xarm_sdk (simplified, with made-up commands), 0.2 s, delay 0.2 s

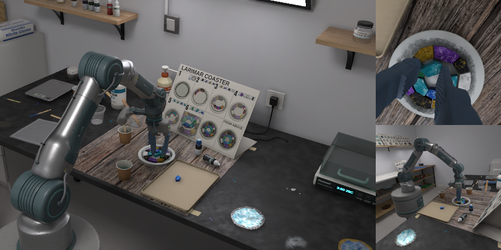R 620 -159 33, -1 -5 -100, 0 100 -5, 26. Base. Camera -878 -606 1034, 85 18 -49, 24 -97 5
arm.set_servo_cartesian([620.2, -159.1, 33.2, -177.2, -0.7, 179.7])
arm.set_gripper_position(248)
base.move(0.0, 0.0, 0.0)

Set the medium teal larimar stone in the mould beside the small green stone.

arm.set_servo_cartesian([619.7, -157.8, 28.1, -177.2, -0.6, 179.8])
arm.set_gripper_position(224)
base.move(0.1, 0.1, 0.0)
